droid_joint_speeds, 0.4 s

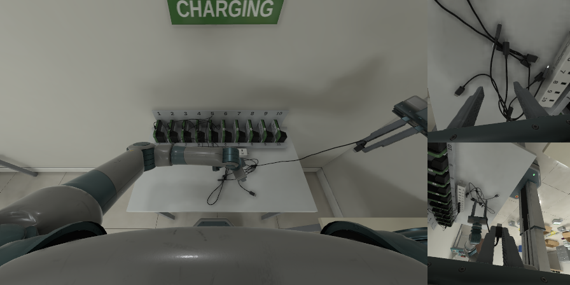R joints -11 79 21 99 127 -105 -89, 376 -493 409, -18 69 -70, -97 -25 0, 15. L joints 48 9 -92 101 39 -73 24, 425 -150 54, 12 -32 -94, 94 34 0, 69. Torso joints 911. Base. Head 0 56. Camera 126 -4 804, 56 0 -83, 0 -100 0

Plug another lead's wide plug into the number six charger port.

[0.00, 0.00, 0.00, 0.00, 0.00, 0.00, 0.00, 1.00, -0.07, -0.06, -0.02, -0.20, -0.04, 0.12, -0.07, 0.46, 0.000, 0.000, 0.000, 0.000, 0.00, 0.00]
